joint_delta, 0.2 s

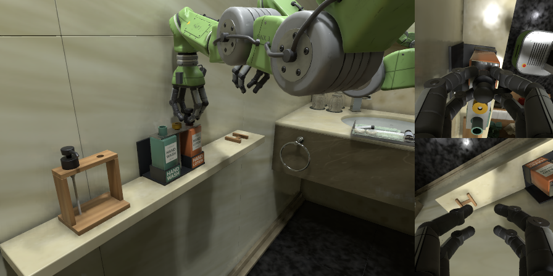R joints 7 -24 87 68 59 -147 -13, 513 -248 234, 32 -4 -95, 40 91 10, 29, tips 18 -23 147, 18 23 147, -18 22 147, -18 -22 146. L joints -27 38 47 17 46 -128 78, 600 -63 162, 0 0 -100, -99 -10 0, 15, tips 19 16 146, 18 -16 146, -18 -16 146, -18 16 146. Torso joints 772. Base. Camera 67 532 386, 58 -74 -35, -79 -61 -1

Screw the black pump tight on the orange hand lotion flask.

Rt500500500i500500500m500499499r500500500 L499495504504499500495493t500496500i500504500m500504500r500496500 B500500500
